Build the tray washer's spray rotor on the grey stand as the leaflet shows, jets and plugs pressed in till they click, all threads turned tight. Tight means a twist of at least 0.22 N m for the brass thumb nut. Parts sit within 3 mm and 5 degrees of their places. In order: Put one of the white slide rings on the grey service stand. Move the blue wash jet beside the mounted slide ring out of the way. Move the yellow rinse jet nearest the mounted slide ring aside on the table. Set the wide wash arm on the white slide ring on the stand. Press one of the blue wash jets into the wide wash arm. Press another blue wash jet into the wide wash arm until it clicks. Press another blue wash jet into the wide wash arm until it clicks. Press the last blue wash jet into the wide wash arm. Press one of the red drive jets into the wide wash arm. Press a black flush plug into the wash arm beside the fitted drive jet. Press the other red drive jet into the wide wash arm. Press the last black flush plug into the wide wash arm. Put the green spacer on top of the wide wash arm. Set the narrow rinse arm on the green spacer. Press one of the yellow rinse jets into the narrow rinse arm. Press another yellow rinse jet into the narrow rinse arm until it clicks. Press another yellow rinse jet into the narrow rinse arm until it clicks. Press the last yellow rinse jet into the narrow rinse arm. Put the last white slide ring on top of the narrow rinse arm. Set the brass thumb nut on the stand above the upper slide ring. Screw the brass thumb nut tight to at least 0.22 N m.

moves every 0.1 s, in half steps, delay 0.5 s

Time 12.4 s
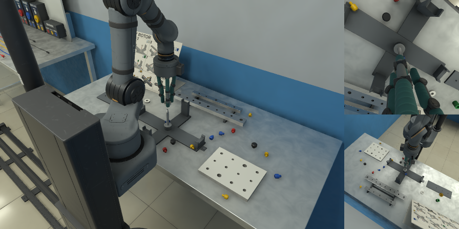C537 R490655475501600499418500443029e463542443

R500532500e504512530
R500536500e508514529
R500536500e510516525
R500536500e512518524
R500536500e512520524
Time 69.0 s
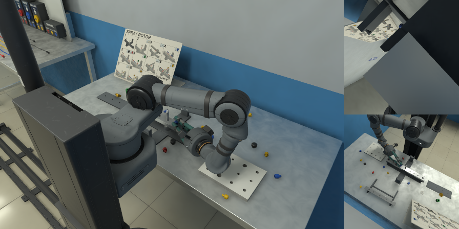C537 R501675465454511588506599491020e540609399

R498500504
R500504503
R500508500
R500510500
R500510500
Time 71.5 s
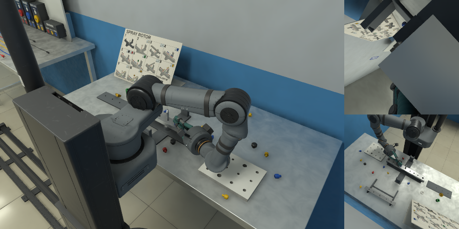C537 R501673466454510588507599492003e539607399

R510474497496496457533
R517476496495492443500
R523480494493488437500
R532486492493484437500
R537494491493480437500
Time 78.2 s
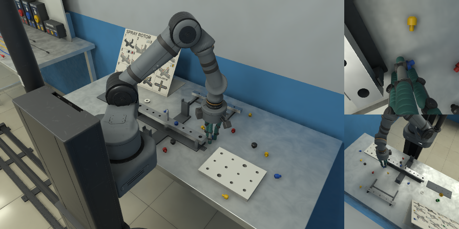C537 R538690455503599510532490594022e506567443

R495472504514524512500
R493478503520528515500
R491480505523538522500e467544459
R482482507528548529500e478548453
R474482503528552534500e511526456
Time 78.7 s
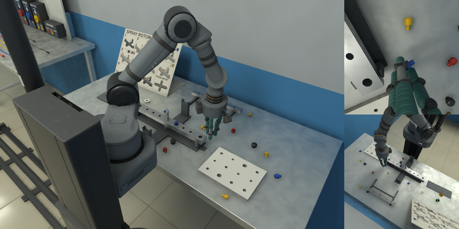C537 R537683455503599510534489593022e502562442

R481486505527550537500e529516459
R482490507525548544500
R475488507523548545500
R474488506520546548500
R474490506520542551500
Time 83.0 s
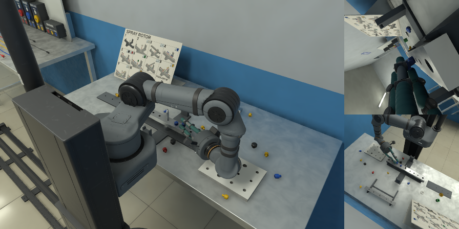C537 R508672458454510588527596503022e531607399

hold
hold
hold
hold
hold
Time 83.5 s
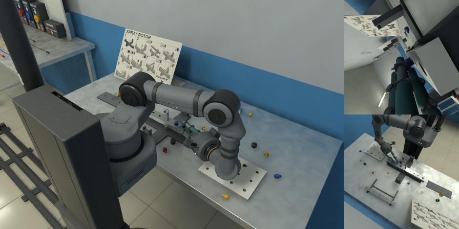C537 R508674458454510588527596503022e532609399

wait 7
R500500500500500500510
R500500500497500500509
R500498500
R500488500500500500500
R500478500500500500476
R501482504500500500500
R499492508
R498500507
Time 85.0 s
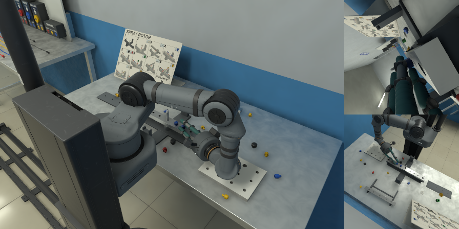C537 R508674458454511588527596501029e531609399

R498504501
R499512498
R500520500
R500516500
R502510499
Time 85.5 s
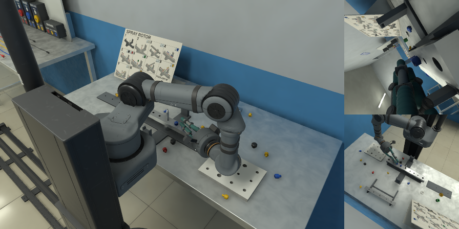C537 R508671459454512588527596501004e531605400

R503512500
R503516500
R503518500
R503520500
R503522500
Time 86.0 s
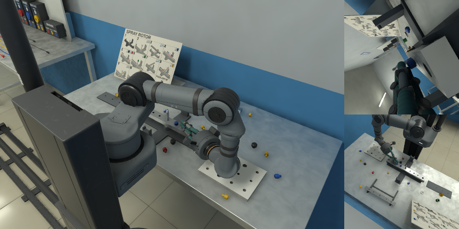C537 R507673459454510588526596502003e532608400

R503524500
R503526500
R501524502
R501518502
R501512502
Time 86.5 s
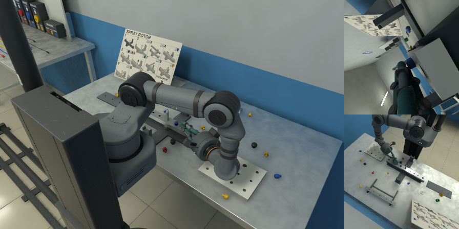C537 R507674459454508589524597504004e532610399

R501502502
R501496502
R501494502
hold
hold
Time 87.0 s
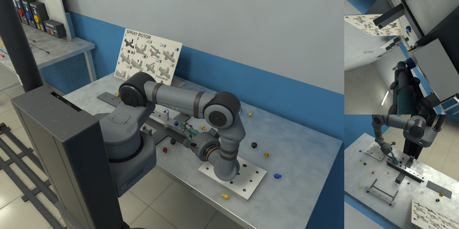C537 R507674459454508588525597504004e532610399

hold
R502494499
R503486497498500501540
R512478493488502510500
R523472487473504521500
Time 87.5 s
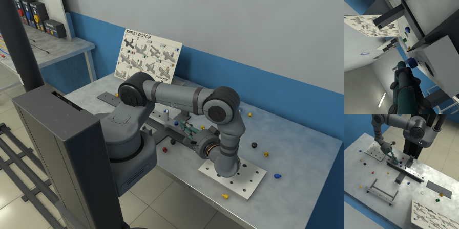C537 R508673459454511588527596502004e531607400

R544474472458510537500e487442506
R563482460445516547500e487446506
R572492455440520550500
R573500454440524550500
R575504453441530548500
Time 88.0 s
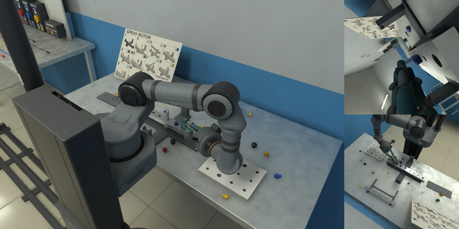C537 R510668457455517587519598491018e530599400

R573506454441534545500
R573510454443538543500
R573514454441542542500
R574516451443546541500
R575516453445550537500e508500507
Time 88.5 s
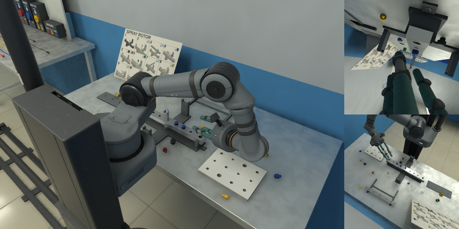C537 R529666445458543580469576443044e529587402

R574516451447552533500e506508508
R572516452448554531500e509506508
R572518452448558528500
R575522453450562524500
R575522453452564520500
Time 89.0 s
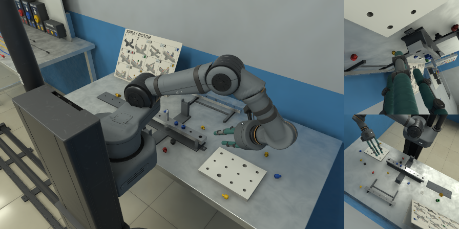C537 R547669433464565567427526436044e532584403

R572522452453566518500
R574522451454568513500
R574522451458570511500
R572524452459572507500
R571526454461572503500
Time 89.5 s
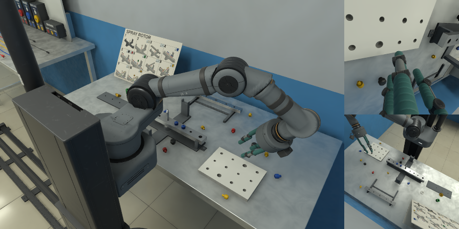C537 R568673419474584547403480484044e536586404

R564524459466566499500e517538512
R554520465472556497500
R537516476482540497500
R522512485489524496500
R509508492
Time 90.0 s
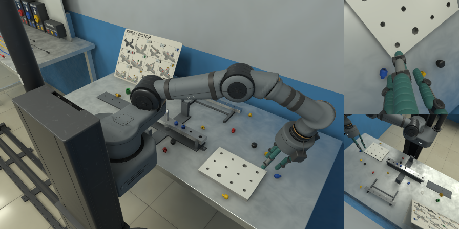C537 R589679404488597521424477560044e544593406

R502504499
hold
R500500500500500500500
R498500501500498500500
R498500501500490500500
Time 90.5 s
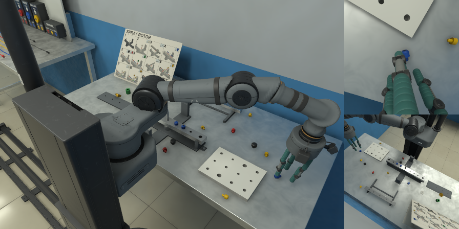C537 R598683398494599509447489584044e547599408

R498500501500478497500
R497500500502458493500
R494500502504440492500
R494500502504428492500
R495500504502422490500
R495500504504420489500
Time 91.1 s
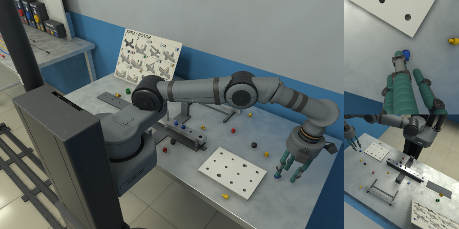C537 R598683398494599508443490581044e546599408

R494500502504418489500
R493500501502418490500e493494501
R495500504502418490500
R495500504501418489500
R494500502500418490500
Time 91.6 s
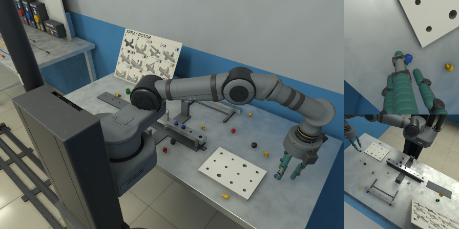C537 R597683399497600508405495532044e544595409

R494500502500420490500
R496500501500420490500
R494500502500418490500
R494500502498418488500
R494500502498418488500e485496504
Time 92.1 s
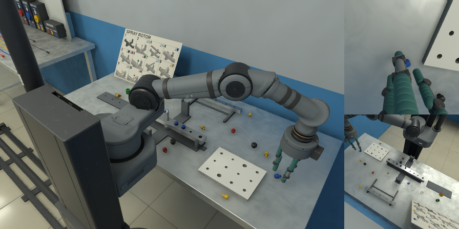C537 R595683400500600509407503463044e542592409

R493500503498418488500
R495500504497420490500
R495500504497420490500
R495500504497418490500
R494500502496418488500
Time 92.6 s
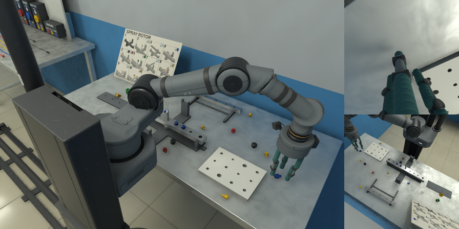C537 R594683400503600509468510406044e538588410

R494500502494418489500
R494500502494420489500
R494500502494420489500
R494500502494420489500
R494500502494424489500e491500502
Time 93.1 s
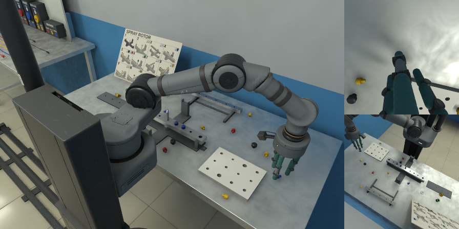C537 R592683401506599510544506411044e536585410

R497500503494432489500
R497500503495450494500
R498500501497470497500
R499500498499486498500
hold
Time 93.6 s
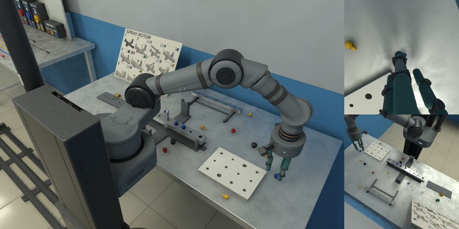C537 R591683402509599510591496459044e535583411

hold
hold
R503504503492500499487
R503506503484500500500
R502510506486498501500
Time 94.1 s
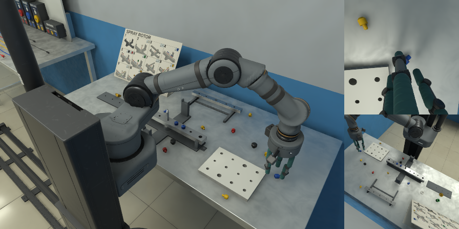C537 R590683402510599510599490499044e533583411

R503512503490498500500
R502516499
R499518498
R499520498
R500518500
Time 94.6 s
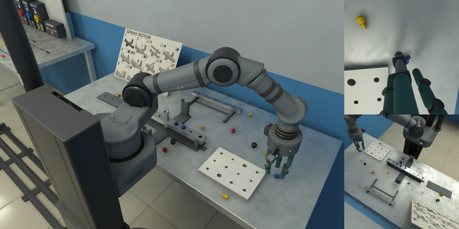C537 R590684403510599505599490500039e533583414

R500514500
R500508500500500500478
R500504500
R500502500
R500502500
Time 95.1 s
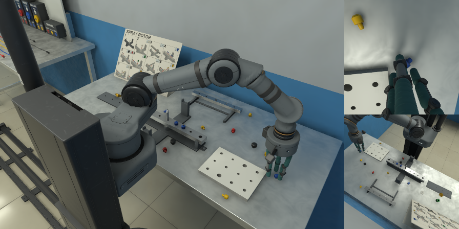C537 R591689403510599500599490501031e534586415

hold
hold
hold
hold
hold
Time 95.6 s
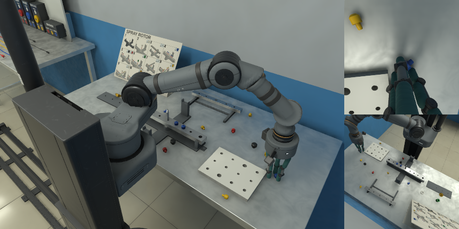C537 R591690403510599500599490501022e534587415

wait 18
R500494500
R500482500502504499500
R502460499508520491500
R500442500516540482500
R494430499525556477500
R492426496532564477500
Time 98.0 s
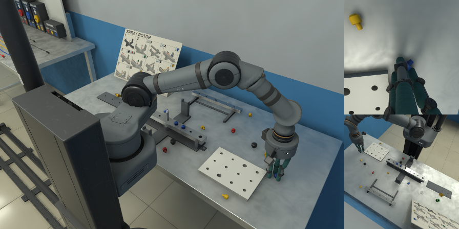C537 R590690403510600501599490501021e534586415

R491424495540566476500
R489426493544566478500
R487428493545560482500
R487436493543552486500
R492454496535538490500
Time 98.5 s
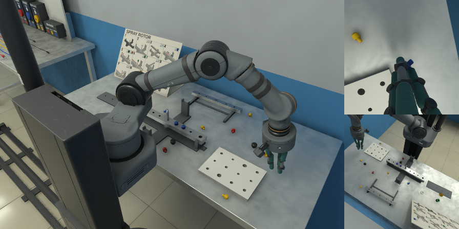C537 R590677403526596509592478466021e524578414

R496472498523522494500
R499486498510510497500
hold
hold
hold
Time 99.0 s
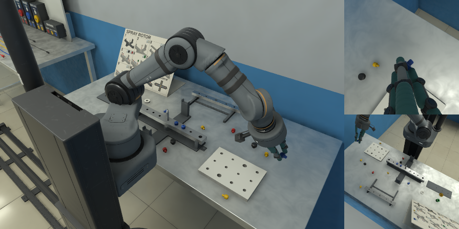C537 R586658401552583522554489416021e505567409

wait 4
B500504500
B500511500
B500519500
R497498503500500500500 B500527500
B500535500
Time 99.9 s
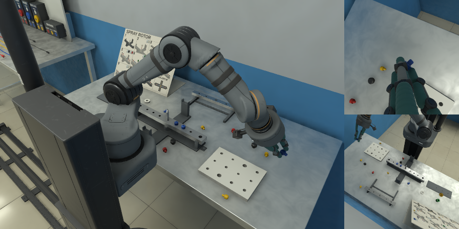C537 R586655401555580524548494412021e501566408

B500543500
B500549500
B500554500
B500559500
B500563501
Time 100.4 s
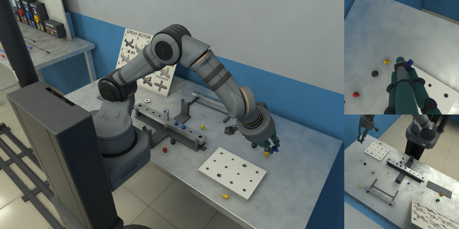C537 R579655407555580524548494412021e496566413

B500566501
B500568500
B500569500
B500570500
B500569500
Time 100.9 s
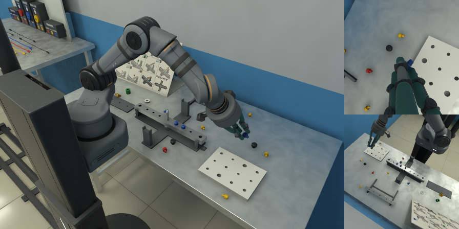C537 R556655425555580524548494412021e475566430

B500567500
B500564500
B501560500
B501556500
B499550500
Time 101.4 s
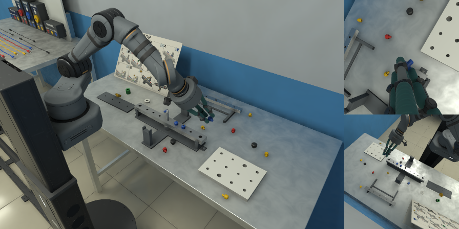C537 R527655450555580524548494412021e446566455

B499544500
B501537501
B501530501
B500522500
B500514500
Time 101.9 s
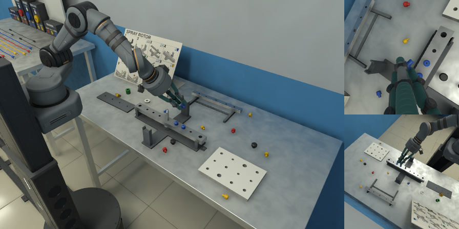C537 R499655474555580524548494412021e415566481

hold
hold
hold
hold
hold
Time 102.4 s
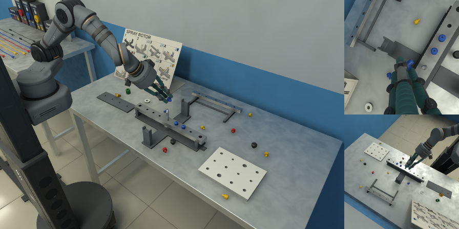C537 R488655484555580524548494412021e405566490

hold
hold
hold
hold
hold
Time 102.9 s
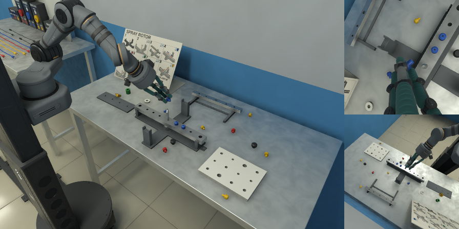C537 R488655484555580525548494412021e404566490

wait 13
R499502498509508498500
R496504495519518495500
R490506490536530494500e494500474
R485506484552540492500e502496460
R485504478562546491500e507502448
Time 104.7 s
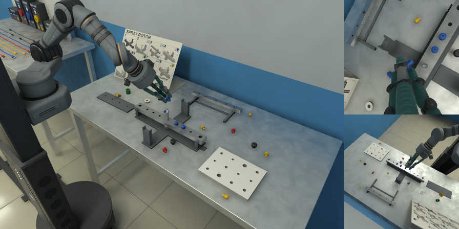C537 R488655484555580525548494412021e404566491

R484504477568544492500e516512436
R485506478570540495500e530520425
R489512483573536495500e527540422
R493518488577530497500e530562412
R492522493578526499500e530582412
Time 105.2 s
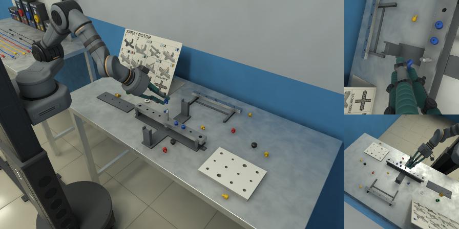C537 R486656481567567532524521405021e403566485

R496524495580522500500
R497528500577516500500
R497534500564510500500
R499540498548506500500
R498536501526504500500
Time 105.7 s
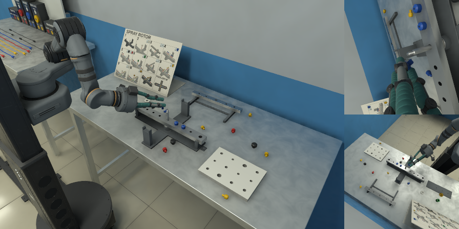C537 R482659477583537542496578438021e409575465

R500528503
hold
R500504500
hold
hold
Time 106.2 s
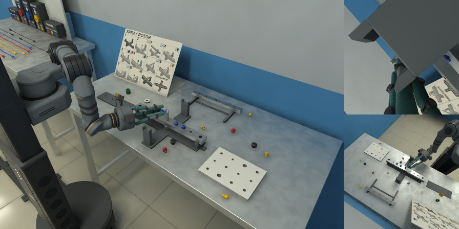C537 R482669477588509546493600494021e414604448

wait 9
R493500511
R487502518500498500500
R486504521
R489504519
R493506513
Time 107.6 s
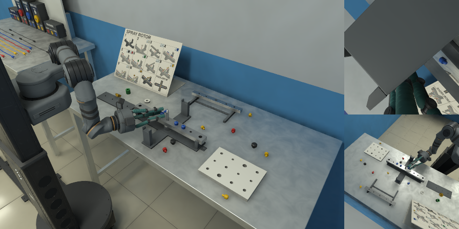C537 R482671477589510545492599493021e414605448

R495506509
R498506504
R500506500
R500506500
R500508500
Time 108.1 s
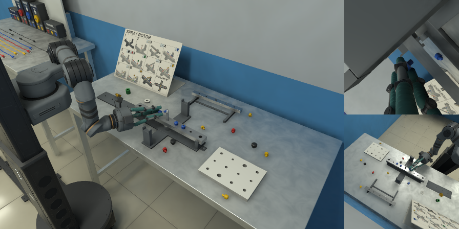C537 R479672481588510546492599493021e413606449

R500510500
R500510500
hold
hold
hold
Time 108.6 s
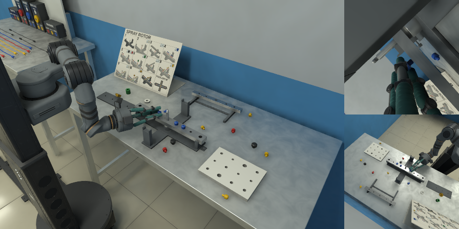C537 R479673482588510546492599493021e413607449

hold
hold
hold
hold
hold
hold
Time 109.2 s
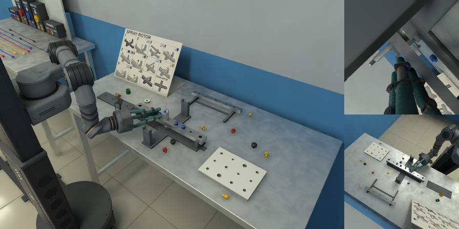C537 R478675482588510546492599493021e413609449

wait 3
R500500500500500497510
R500498500500500497508
R500488500
R500480500500500500482
R503484500
R505494503
hold
R501504502
R500508500
R500510500
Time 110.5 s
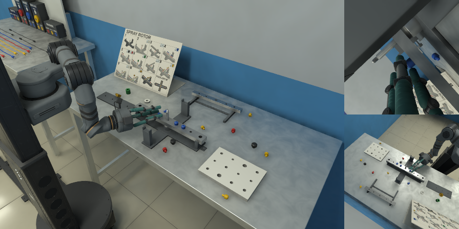C537 R479672482588509546493600493022e413607449

R500510500
R500508500
R500512500
R500514500
R500516500
